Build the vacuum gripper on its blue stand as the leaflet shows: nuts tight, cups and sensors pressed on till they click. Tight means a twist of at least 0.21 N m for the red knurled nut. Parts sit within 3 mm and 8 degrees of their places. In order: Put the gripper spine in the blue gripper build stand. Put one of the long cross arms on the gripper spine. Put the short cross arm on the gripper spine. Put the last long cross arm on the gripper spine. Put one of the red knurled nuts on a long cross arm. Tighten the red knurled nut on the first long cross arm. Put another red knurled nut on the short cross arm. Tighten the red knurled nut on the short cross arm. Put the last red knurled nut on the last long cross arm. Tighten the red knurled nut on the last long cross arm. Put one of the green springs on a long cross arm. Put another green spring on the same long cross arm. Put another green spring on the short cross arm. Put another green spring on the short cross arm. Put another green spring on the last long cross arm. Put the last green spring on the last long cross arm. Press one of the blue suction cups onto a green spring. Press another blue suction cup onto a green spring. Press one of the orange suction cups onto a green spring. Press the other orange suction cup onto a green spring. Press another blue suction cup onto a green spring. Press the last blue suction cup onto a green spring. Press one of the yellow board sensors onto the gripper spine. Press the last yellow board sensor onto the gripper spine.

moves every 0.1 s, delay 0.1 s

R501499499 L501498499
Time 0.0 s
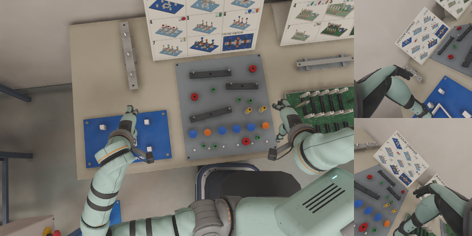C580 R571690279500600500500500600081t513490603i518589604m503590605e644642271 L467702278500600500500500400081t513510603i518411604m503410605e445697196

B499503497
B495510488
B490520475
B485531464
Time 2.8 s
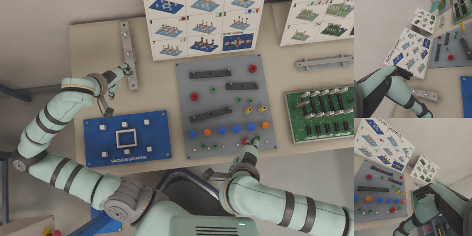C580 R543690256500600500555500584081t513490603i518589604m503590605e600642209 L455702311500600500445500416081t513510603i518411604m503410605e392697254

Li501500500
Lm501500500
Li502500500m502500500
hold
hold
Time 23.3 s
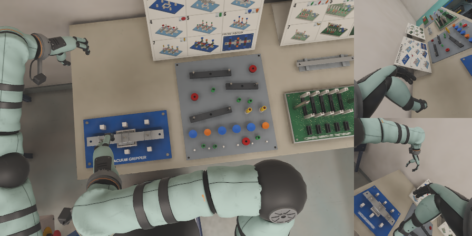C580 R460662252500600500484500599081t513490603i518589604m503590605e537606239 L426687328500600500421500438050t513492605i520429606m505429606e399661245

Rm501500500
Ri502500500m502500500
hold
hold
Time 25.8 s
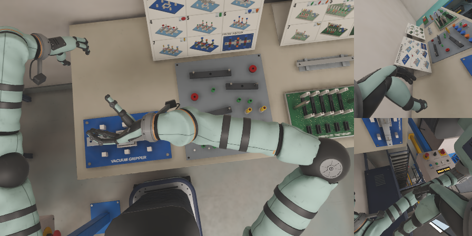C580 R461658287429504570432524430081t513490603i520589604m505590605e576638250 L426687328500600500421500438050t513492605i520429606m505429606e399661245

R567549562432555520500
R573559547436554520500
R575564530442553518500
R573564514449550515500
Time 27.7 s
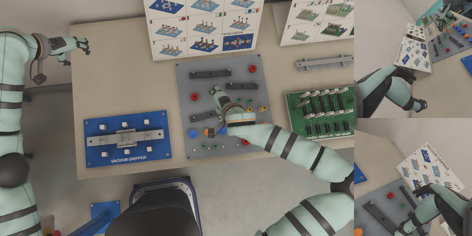C580 R532720299500600500474500597081t513490603i520589604m505590605e597653235 L426687328500600500421500438050t513492605i520429606m505429606e399661245

R499497498
hold
hold
R499506499t500501500i500496501m500498500
R500516498t500507501i500490501m500493500
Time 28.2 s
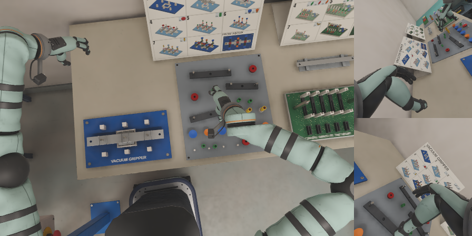C580 R532720298500600500474500597081t513490603i520589604m505590605e597653235 L426687328500600500421500438050t513492605i520429606m505429606e399661245

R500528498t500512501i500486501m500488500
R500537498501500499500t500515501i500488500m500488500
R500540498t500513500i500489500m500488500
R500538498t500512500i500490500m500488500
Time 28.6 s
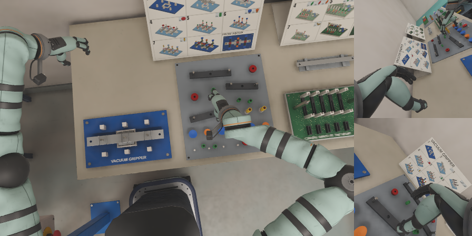C580 R532735298501600500474500597059t513503605i520573606m505577605e595662239 L426687328500600500421500438050t513492605i520429606m505429606e399661245

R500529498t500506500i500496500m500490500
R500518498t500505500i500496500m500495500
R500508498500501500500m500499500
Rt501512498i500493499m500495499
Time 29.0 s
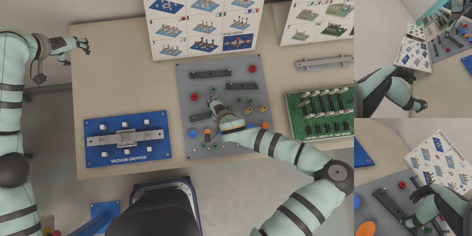C580 R532746298500600500474500597042t513511605i520567606m505566605e595667240 L426687328500600500421500438050t513492605i520429606m505429606e399661245

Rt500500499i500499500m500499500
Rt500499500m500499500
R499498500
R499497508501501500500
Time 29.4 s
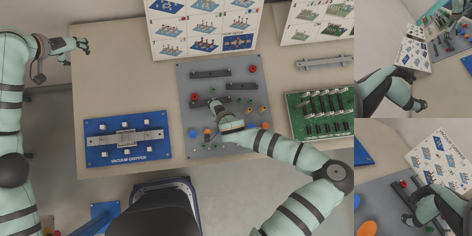C580 R532747298500600500475500597036t513515604i520563605m505564605e595668241 L426687328500600500421500438050t513492605i520429606m505429606e399661245

R499496519501502500500
R499496532500504500500
R500495543500506500500e478500521 L499499498
R500494549500507500500
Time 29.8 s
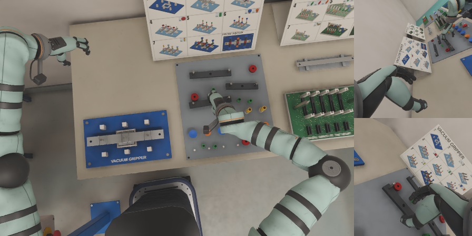C580 R532746309500600500480500598038t513514604i520564606m505564605e589668247 L426687328500600500421500438050t513492605i520429606m505429606e399661245

R499494550501507500500
R499495548501506500500
R500495545501506500500
R500501533501505500500
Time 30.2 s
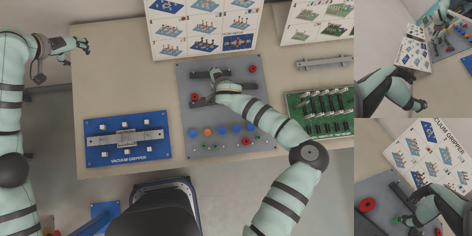C580 R533745331500600499489501599038t513514604i520564606m505564605e576671256 L426687328500600500421500438050t513492605i520429606m505429606e399661245

R500506519
R500504507502501499500
hold
hold
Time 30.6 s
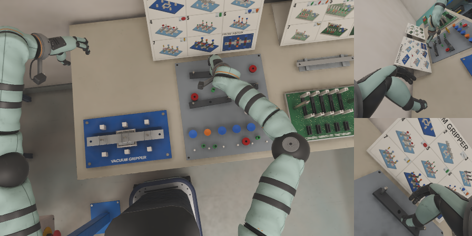C580 R533747339500600500493500600038t513514604i520564606m505564605e572673258 L426687328500600500421500438050t513492605i520429606m505429606e399661245

hold
R499505499500500500500
R499513499
R499517498
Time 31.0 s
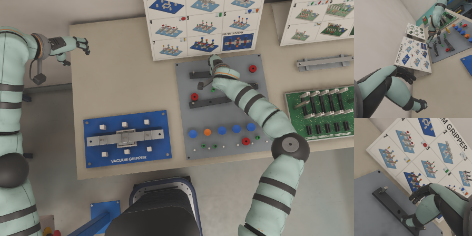C580 R533748339500600500493500600038t513514604i520564606m505564605e572674258 L426687328500600500421500438050t513492605i520429606m505429606e399661245

R500518498
R500517498
R499513498
R500506498
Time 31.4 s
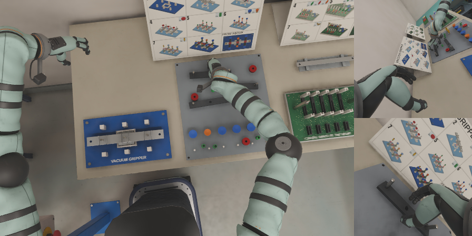C580 R532757339500600500493500600038t513514604i520564606m505564605e569681258 L426687328500600500421500438050t513492605i520429606m505429606e399661245

hold
hold
Rt500505500i500493500m500495500
R499499499t500511500i500488500m500489500
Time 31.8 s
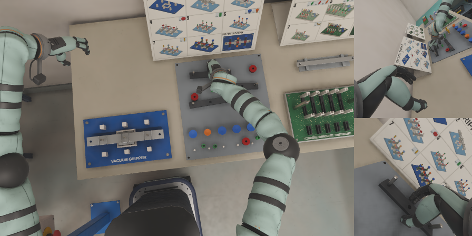C580 R533758339500600500493500600037t513514604i520564606m505564605e569681258 L425687328500600500421500438050t513492605i520429606m505429606e399661245

Rt500511500i500487500m500488500
Rt500510500i500493499m500492500
Rt500499500i500497499m500499500
Rt500507498i499495498m500497498
Rt501514495i498491497m500493496
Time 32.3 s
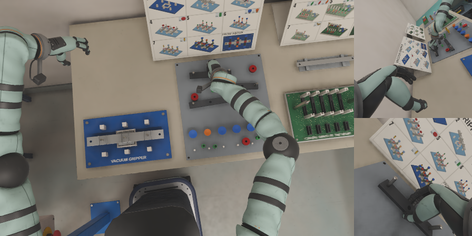C580 R532758339500600501493500600021t513521605i520555606m505555606e569681258 L426687328500600500421500438050t513492605i520429606m505429606e399661245

Rt502519494i498490497m500492496
hold
Rt502519494i499490497m499492497
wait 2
R500488498
R499476498e504485501
R495464496500498500500e506477501
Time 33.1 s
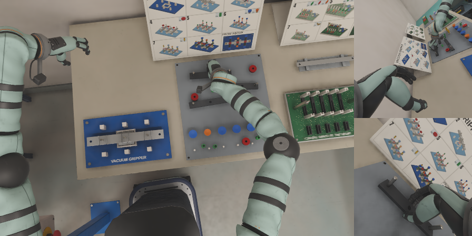C580 R532757339500600500493500600019t513523604i520554605m505554605e569680258 L426687328500600500421500438050t513492605i520429606m505429606e399661245

R489457491500495500500
R476468483500490500500
R464484475499484500500
R459492472499482500500
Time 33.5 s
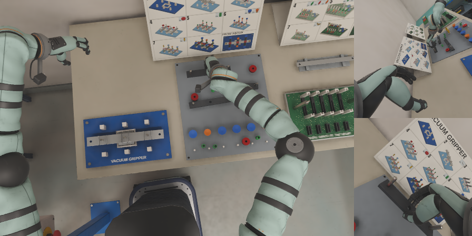C580 R527743335500600501485499599019t513523604i520554605m505554605e573670258 L426687328500600500421500438050t513492605i520429606m505429606e399662245

R458495472500481500500
R458495472500481500500
R458495472499481501500e488497506
R458495471499481501500
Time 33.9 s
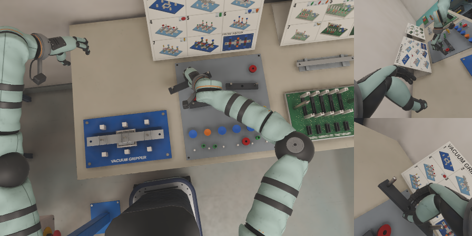C580 R509740324501600501458500591019t513523604i520554605m505554605e572669258 L426687328500600500421500438050t513492605i520429606m505429606e399662245

R458494471500481500500
R458495471500482500500
R458495472500482500500
R458495472500481500500
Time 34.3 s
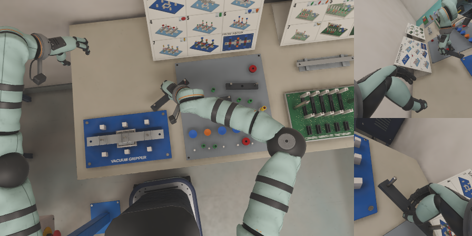C580 R490739311500600500434500575019t513523604i520554605m505554605e567669261 L426687328500600500421500438050t513492605i520429606m505429606e399661245

R459496472499481501500
R459497471499482501500
R459497472500482500500e472501507
R459497472500482500500e471501506
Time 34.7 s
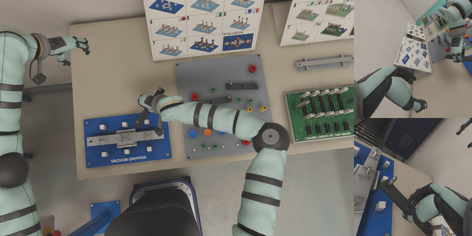C580 R469738298500600500413500550019t513523604i520554605m505554605e554669265 L425687328500600500421500438050t513492605i520429606m505429606e399661245

R460498472500482500500e469505505
R460498472500481500500e468507504
R459498472500481501500e466509502
R459498472500482501500
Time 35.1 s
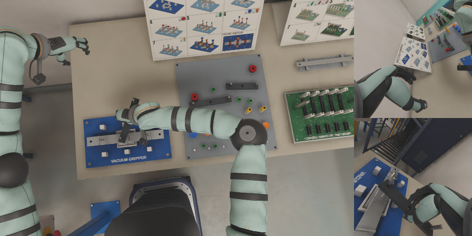C580 R453738288501600500403501526019t513523604i520554605m505554605e543671266 L425687328500600500421500438050t513492605i520429606m505429606e399661245

R460498472500482500500
R464499474500483500500
R469499478500486501500
R479504484500491501500
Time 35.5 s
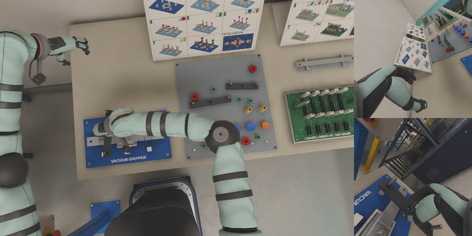C580 R433738275501600500400501496019t513523604i520554605m505554605e524676265 L425687328500600500421500438050t513492605i520429606m505429606e399661245

R489508490500495501500
R496505495
hold
R502498499501500500500
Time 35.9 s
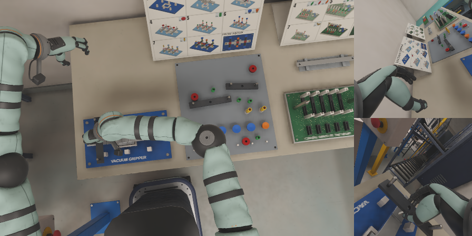C580 R428741271500600500401500489019t513523604i520554605m505554605e521680264 L425687328500600500421500438050t513492605i520429606m505429606e399661245

hold
R501498499500500500500
R501498500
R502499500
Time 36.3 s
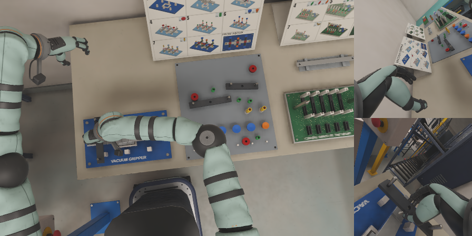C580 R428741272500600500401500488019t513523604i520554605m505554605e521679264 L425687328500600500421500438050t513492605i520429606m505429606e399661245

R503500501500501499500
hold
R502501499
R501504499
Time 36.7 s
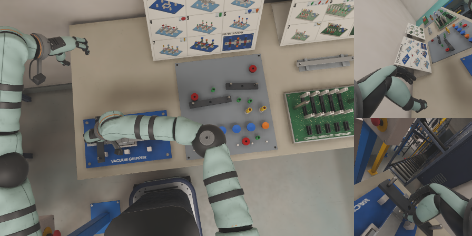C580 R429742272501600500401501489019t513523604i520554605m505554605e521680264 L425687328500600500421500438050t513492605i520429606m505429606e399661245

R501504499
R501502499
hold
hold
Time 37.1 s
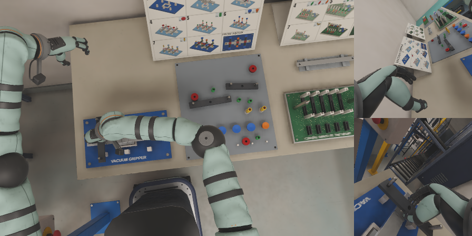C580 R429744272501600500401501489019t513523604i520554605m505554605e521681264 L425687328500600500421500438050t513492605i520429606m505429606e399661245

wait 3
R503498499
hold
hold
R502504498
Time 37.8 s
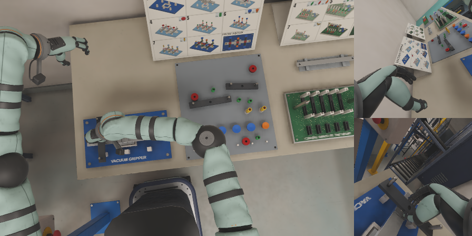C580 R429744272501600500401501489019t513523604i520554605m505554605e521681264 L425687328500600500421500438050t513492605i520429606m505429606e399661245

R502509498
R502508499500501500500
R502506499
R502503499
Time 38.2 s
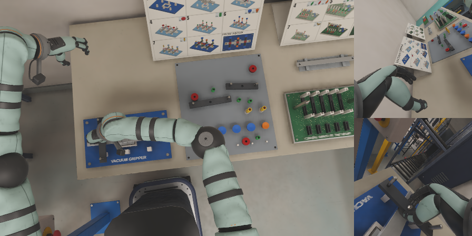C580 R429747272501600500401501490019t513523604i520554605m505554605e521683263 L425687328500600500421500438050t513492605i520429606m505429606e399661245

hold
hold
Rt501510498i499495499m500496499
Rt500499500i500499500m500499500
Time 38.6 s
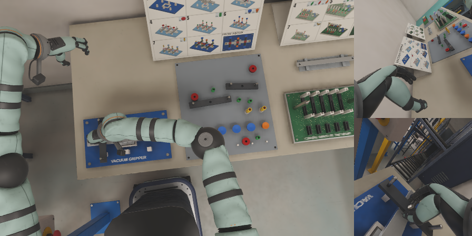C580 R429748272501600500400501490019t513523604i520554605m505555605e521684263 L425687328500600500421500438050t513492605i520429606m505429606e399661245

R501498499i500501500m500501500
Rt500499500i500502500m500501500
R502497499t500498500i500502500m500502500
R502495499t500498500i500503500m500503500
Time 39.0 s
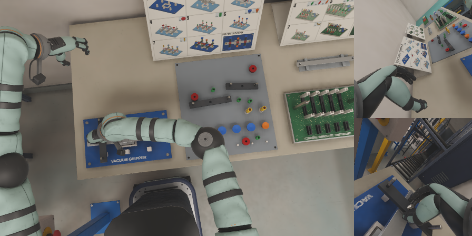C580 R429748272501600500400501490024t513521604i520557606m505557606e521684263 L425687328500600500421500438050t513492605i520429606m505429606e399661245

R501487499t500493500i500509499m500508499
R503478499500501500500i500507500
R512470503500504500500m500505500e513477507
R523467508500508500500e523472508
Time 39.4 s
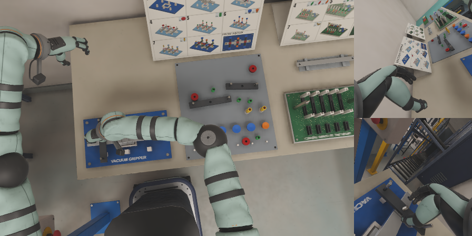C580 R430741273501600500400501492036t513515604i520564605m505564605e522680264 L425687328500600500421500438050t513492605i520429606m505429606e399661245

R536478513500512500500e535478506
R545492517500515500500e542485503
R549500518499517500500e542490501
R550501519499517500500
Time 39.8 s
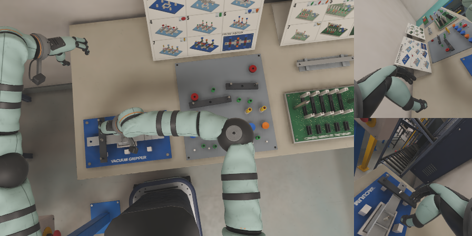C580 R450734280500600500401500515038t513514604i520565606m505565605e542669267 L425687328500600500421500438050t513492605i520429606m505429606e399661245

R549502519500517500500
R548502518500517499500
R549502518500517499500
R549502518500517500500
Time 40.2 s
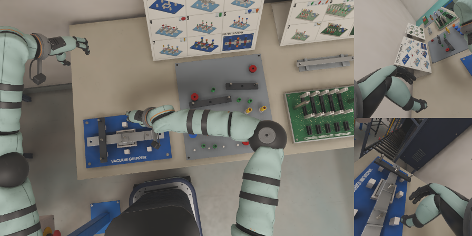C580 R469736288500600500407500538038t513514604i520565606m505565605e556667265 L425687328500600500421500438050t513492605i520429606m505429606e399661245

R548502518500517500500
R548502518500517499500
R548502519500517499500
R548503519500517500500
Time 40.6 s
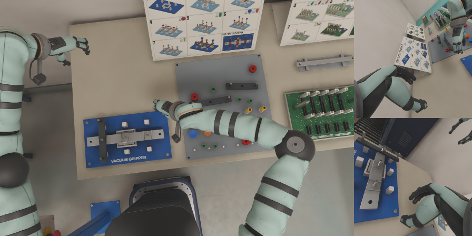C580 R493737298500600500423500563038t513514604i520565606m505565605e575666257 L426687328500600500421500438050t513492605i520429606m505429606e399661245

R548502518500517500500
R547502518500517499500e520496486
R547502518500517499500e517496487
R548501519501517499500e515498488
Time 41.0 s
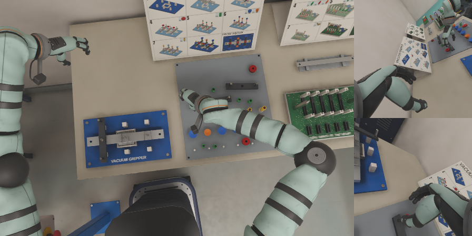C580 R512739306500600499440501580038t513514604i520565606m505565605e583665251 L426687328500600500421500438050t513492605i520429606m505429606e399661245

R548501519501517500500e513499489
R547502518500517500500
R547502518500517499500
R548501519501517499500
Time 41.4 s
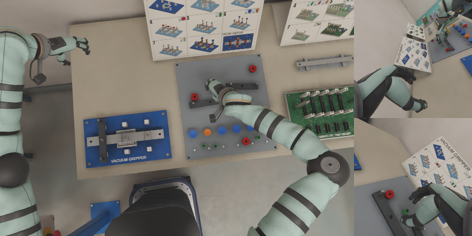C580 R534740315500600499462501593038t513514604i520565606m505565605e590664246 L426687328500600500421500438050t513492605i520429606m505429606e399661245

R548501519501517500500
R546502518501517500500
R542503516500515499500
R535504514500513499500
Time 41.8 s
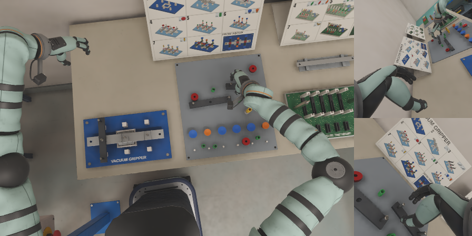C580 R556742323499600500488500599038t513514604i520565606m505565605e593665242 L426687328500600500421500438050t513492605i520429606m505429606e399661245

R523508509501509499500
R511511503501505499500
R504507500
R500501499
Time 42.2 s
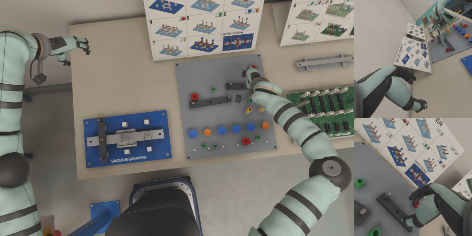C580 R565747327500600500500500600038t513514604i520565606m505565605e592668243 L426687328500600500421500438050t513492605i520429606m505429606e399661245

hold
hold
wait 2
R497498499
hold
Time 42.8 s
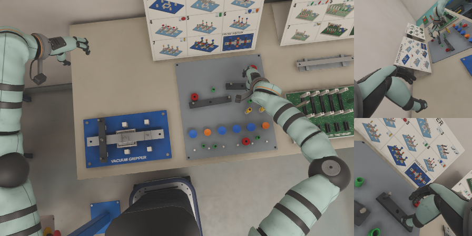C580 R565747327500600500499500600038t513514604i520565606m505565605e592668243 L426687328500600500421500438050t513492605i520429606m505429606e399661245

R498498498
hold
hold
R498505498e495501505
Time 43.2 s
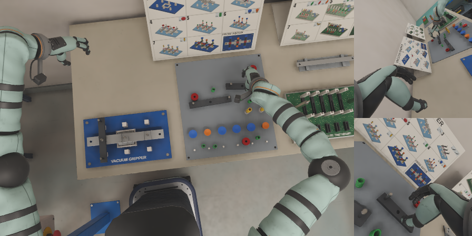C580 R564747327500600500499500600038t513514604i520565606m505565605e592668243 L426687328500600500421500438050t513492605i520429606m505429606e399661245

R498513498500500501500e494506506
R498517499
R498519498
R499517499
